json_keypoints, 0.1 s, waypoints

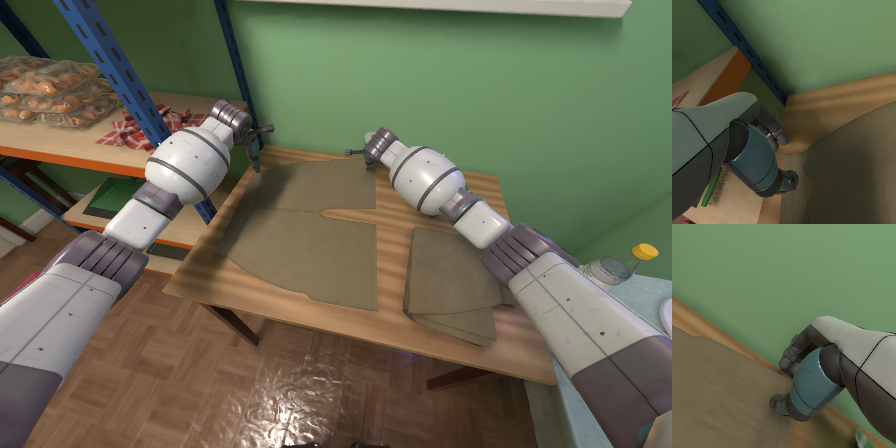R 998 -131 801, 29 -3 -96, 95 -10 29, 45, tips 21 26 153, 30 91 155, 6 91 154. L 944 298 830, 0 0 -100, -95 -31 0, 45, tips 21 -25 153, 30 -91 155, 6 -91 154. Base. Head 0 52. Camera 211 0 1386, 62 0 -78, 0 -100 0
{"right": {"points": [962.5, -127.3, 915.5, 967.0, -127.4, 791.3, 1028.3, -133.8, 810.2], "thumb": [21.0, 26.1, 152.8], "index": [29.6, 90.7, 154.7], "middle": [5.5, 91.4, 154.2]}, "left": {"points": [943.8, 298.3, 950.0, 912.8, 288.0, 830.1, 974.4, 308.4, 830.0], "thumb": [21.5, -25.5, 153.1], "index": [29.7, -90.8, 154.8], "middle": [6.0, -90.6, 154.4]}, "base": [0.0, 0.0, 0.000], "head": [0.001, 0.902]}

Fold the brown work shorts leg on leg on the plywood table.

{"right": {"points": [966.9, -128.1, 915.3, 957.3, -126.7, 790.9, 1024.0, -133.7, 804.5], "thumb": [21.3, 21.7, 152.8], "index": [29.6, 90.9, 154.0], "middle": [5.5, 91.2, 154.1]}, "left": {"points": [944.0, 298.4, 950.6, 913.1, 288.1, 830.7, 974.4, 308.4, 830.5], "thumb": [21.7, -25.7, 153.1], "index": [29.6, -90.3, 155.0], "middle": [6.0, -90.5, 154.4]}, "base": [-0.3, 0.2, 0.000], "head": [-0.014, 0.898]}
